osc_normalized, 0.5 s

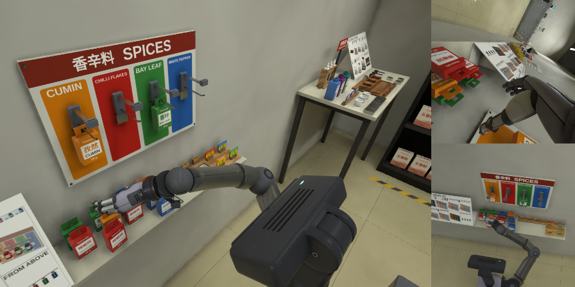R 539 96 986, 90 13 -41, -14 99 -1, 80, tips 13 -7 104, 17 86 105, 3 86 106, -11 86 102. Base. Camera 32 271 1522, 53 -61 -58, -73 -68 4

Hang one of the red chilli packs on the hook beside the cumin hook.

[-0.239, 0.049, -0.659, 0.001, 0.006, -0.009, -0.99, 0.000, 0.000, 0.000, 0.000, 0.000, 0.000, 0.000, 0.000, 0.000, 0.000, 0.000, 0.000, 0.000, 0.000, 0.000]
